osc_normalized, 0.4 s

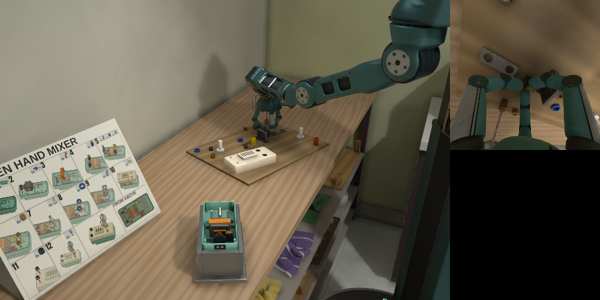R 380 -487 34, 0 0 -100, 76 65 0, 13, tips 0 -14 135, 14 8 137, -13 7 136. Base. Camera 511 1020 702, 2 -89 -45, -100 -2 -1

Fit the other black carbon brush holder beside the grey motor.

[0.001, -0.002, 0.157, 0.000, 0.000, 0.000, 1.00, 0.000, 0.000, 0.000, 0.000, 0.000, 0.000, 0.000, 0.000, 0.000, 0.000, 0.000, 0.000]
